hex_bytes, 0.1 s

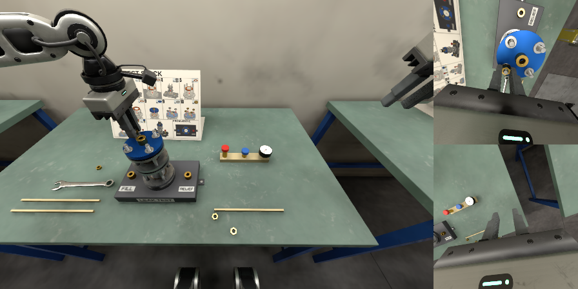R 389 156 281, 5 97 25, 98 0 -20, 29. L -225 253 299, 0 100 0, -5 0 -100, 16. Base. Head 0 46. Camera 1280, 0 72 70, 100 0 0

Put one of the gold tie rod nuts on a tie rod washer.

800800800800800800BCD800800800804803A7FE2A800800800800800
